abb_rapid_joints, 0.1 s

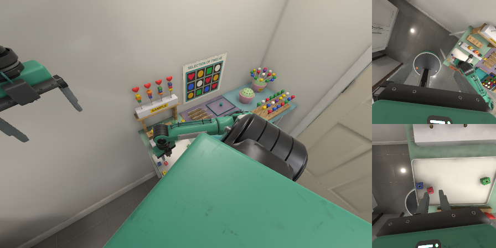R joints 13 52 -41 117 46 -89 59, 413 -304 68, 0 0 -100, -22 -98 0, 26. L joints 111 11 -86 94 -69 96 -95, 498 -58 526, 0 0 -100, 0 -100 0, 110. Torso joints 767. Camera 102 -65 775, 39 -53 -75, -80 -59 0
T_ROB_R: MoveAbsJ [12.7,51.8,-40.5,117.2,46.1,-89.0,58.5], vmax, fine, tool0;
T_ROB_R: g_MoveTo 25.8;
T_ROB_L: MoveAbsJ [110.8,11.1,-86.1,93.8,-69.0,96.3,-95.5], vmax, fine, tool0;
T_ROB_L: g_MoveTo 110.0;
Set_torso [766.7];

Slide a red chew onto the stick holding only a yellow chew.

T_ROB_R: MoveAbsJ [12.6,49.5,-42.4,115.7,43.8,-88.3,58.1], vmax, fine, tool0;
T_ROB_L: MoveAbsJ [110.8,11.0,-86.1,93.7,-69.0,96.3,-95.4], vmax, fine, tool0;
